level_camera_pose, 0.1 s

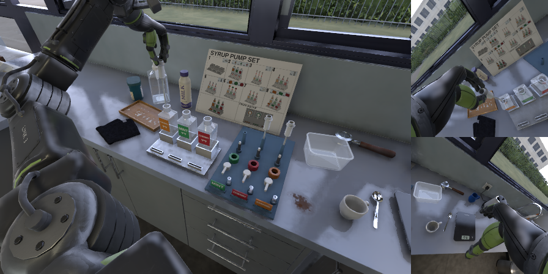R 492 205 208, 0 100 0, 74 0 67, 96, tips 15 -12 123, 21 106 124, 4 106 125, -13 107 122, -28 104 102. L -146 235 645, 1 100 4, -47 4 -88, 13, tips 15 -32 124, 23 -61 126, 6 -59 125, -10 -43 56, -22 -42 51. Base. Head 48 41. Camera 577, 0 66 76, 100 0 0
R623551302500600500574500567096t500500500i500500500m500500500r500500500l500500500 L464559411501600504453504412013t500500500i500500500m500500500r500500500l500500500 B500500500 E500500

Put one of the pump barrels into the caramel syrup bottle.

L463560411499600503453503412000t501487496i499509497m500505498l501500500
